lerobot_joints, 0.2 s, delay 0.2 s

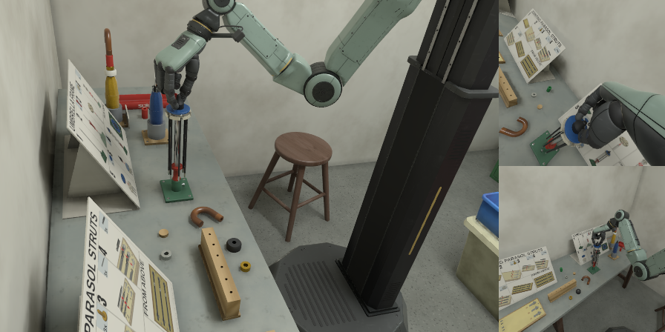R joints 18 19 109 26 -99 -33, 619 -64 291, 0 2 -100, 90 44 1, 5, tips 6 38 148, 28 71 150, 9 54 84, -13 51 75. Torso joints 735. Base. Camera 759 895 757, -29 -78 -55, -96 27 12
{"j1.pos": 17.8, "j2.pos": 18.9, "j3.pos": 109.5, "j4.pos": 25.9, "j5.pos": -99.0, "j6.pos": -33.0, "grip.pos": 4, "thumb_x.pos": 5.7, "thumb_y.pos": 38.3, "thumb_z.pos": 147.9, "index_x.pos": 28.0, "index_y.pos": 71.3, "index_z.pos": 149.9, "middle_x.pos": 8.5, "middle_y.pos": 53.7, "middle_z.pos": 83.6, "ring_x.pos": -13.3, "ring_y.pos": 50.9, "ring_z.pos": 75.0, "t1.pos": 735.1, "forward.pos": 0.0, "left.pos": 0.0, "turn_left.pos": 0.0}

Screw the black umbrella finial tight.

{"j1.pos": 17.8, "j2.pos": 18.8, "j3.pos": 109.8, "j4.pos": 25.7, "j5.pos": -99.1, "j6.pos": -32.7, "grip.pos": 0, "thumb_x.pos": 20.0, "thumb_y.pos": 44.6, "thumb_z.pos": 146.1, "index_x.pos": 21.8, "index_y.pos": 65.0, "index_z.pos": 147.3, "middle_x.pos": 8.5, "middle_y.pos": 53.6, "middle_z.pos": 82.8, "ring_x.pos": -13.3, "ring_y.pos": 50.9, "ring_z.pos": 74.2, "t1.pos": 735.2, "forward.pos": 0.0, "left.pos": 0.0, "turn_left.pos": 0.0}
